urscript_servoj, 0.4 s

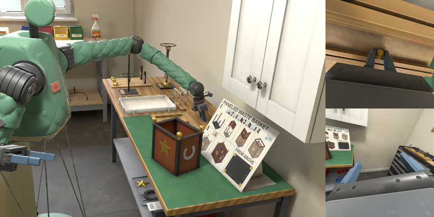R joints -19 19 78 143 86 -68 136, 346 -626 341, 100 3 -7, 6 -90 42, 110. L joints 94 57 -115 92 -106 59 64, 862 474 33, 28 11 -95, 38 -93 0, 22. Torso joints 667. Camera 726 -1423 846, -6 93 -37, 100 8 5
servoj([-0.3353, 0.3381, 1.3531, 2.5000, 1.5084, -1.1941, 2.3780]) # right
rq_move(0) # right
servoj([1.6369, 0.9945, -2.0094, 1.6009, -1.8469, 1.0279, 1.1178]) # left
rq_move(203) # left
set_torso([0.667])

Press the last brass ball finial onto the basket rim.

servoj([-0.3357, 0.3335, 1.3522, 2.4995, 1.5093, -1.1933, 2.3725]) # right
servoj([1.7055, 1.0146, -1.9976, 1.6492, -1.8193, 1.0941, 1.1119]) # left
rq_move(254) # left
set_torso([0.669])
